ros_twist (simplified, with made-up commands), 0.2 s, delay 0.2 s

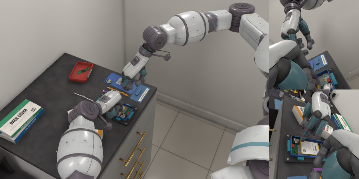R 637 -153 975, 0 0 -100, 50 87 0, 5, tips 25 40 133, 27 76 135, 9 54 93. L 639 -24 946, -9 -38 -92, -4 92 -38, 0, tips 30 -55 100, 26 -60 154, 8 -54 93. Base. Camera 218 628 1911, 32 -60 -73, -88 -47 0

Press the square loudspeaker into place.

right_twist: {linear: {x: 0.000, y: 0.000, z: 0.000}, angular: {x: 0.00, y: 0.00, z: 0.00}}
right_gripper: {position: 0.004}
right_thumb: {thumb_x: 0.000, thumb_y: 0.000, thumb_z: 0.000}
right_index: {index_x: 0.000, index_y: 0.000, index_z: 0.000}
right_middle: {middle_x: 0.000, middle_y: 0.000, middle_z: 0.000}
left_twist: {linear: {x: -0.034, y: 0.006, z: -0.027}, angular: {x: -0.29, y: -0.01, z: 0.05}}
left_gripper: {position: 0.000}
left_thumb: {thumb_x: 0.000, thumb_y: 0.000, thumb_z: 0.000}
left_index: {index_x: 0.000, index_y: 0.000, index_z: 0.000}
left_middle: {middle_x: 0.000, middle_y: 0.000, middle_z: 0.000}
cmd_vel: {linear: {x: 0.000, y: 0.000}, angular: {z: 0.00}}
